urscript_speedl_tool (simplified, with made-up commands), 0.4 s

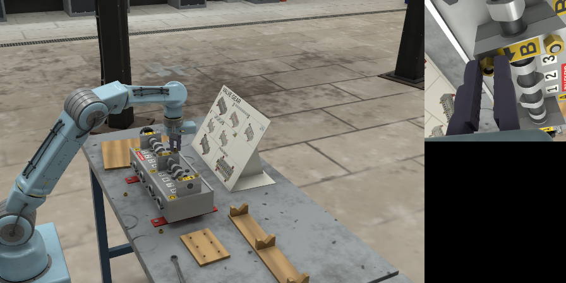R -124 736 1471, -1 100 -1, -95 -1 -31, 12. Base. Camera 922, 1 43 90, 100 -1 0

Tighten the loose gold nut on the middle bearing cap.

speedl(in_tool([-0.009, -0.004, 0.000, 0.01, 0.00, 2.01]), a=5)
rq_move(255)
set_base([0.000, 0.000, 0.000])
